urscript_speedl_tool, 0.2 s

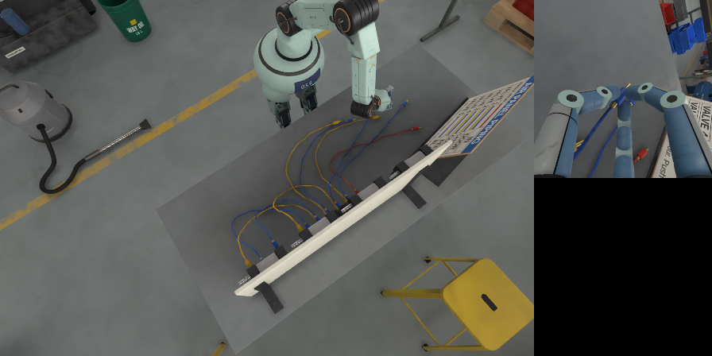R 418 1166 814, 57 58 58, 82 -40 -41, 11, tips 0 -13 145, 10 6 144, -12 10 146. Base. Camera 2083, -8 93 36, 100 8 0

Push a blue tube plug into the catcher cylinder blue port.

speedl(in_tool([0.000, 0.000, 0.000, 0.00, 0.00, 0.00]), a=5)
rq_move(242)
set_thumb([0.000, 0.000, 0.000])
set_index([0.000, 0.000, 0.000])
set_middle([0.000, 0.000, 0.000])
set_base([0.000, 0.000, 0.00])
